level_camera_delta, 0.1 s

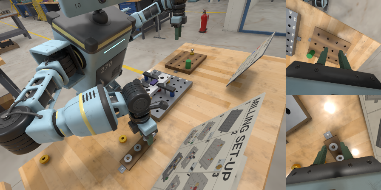R -59 478 305, 1 100 0, 55 0 -83, 44. L 170 340 906, -1 100 1, 49 0 87, 34. Base. Camera 508, -10 65 75, 99 15 0

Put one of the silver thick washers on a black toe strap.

R500500500500500500474 B500500500
